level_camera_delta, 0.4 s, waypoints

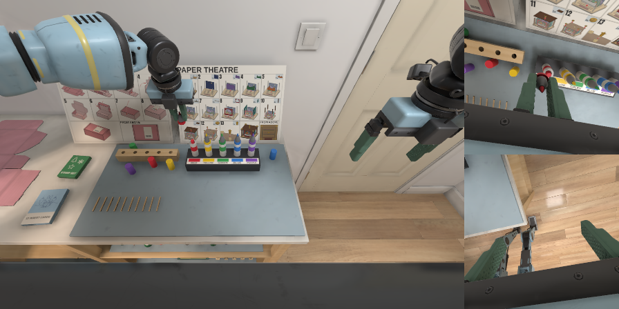R 313 299 251, 0 100 1, 100 0 0, 110. L -160 376 468, 0 98 17, 100 0 -1, 17. Base. Head 0 50. Camera 1396, 0 77 64, 100 0 0

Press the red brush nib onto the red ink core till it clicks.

R500500500500500500500 L523561492500500500483 B500500500
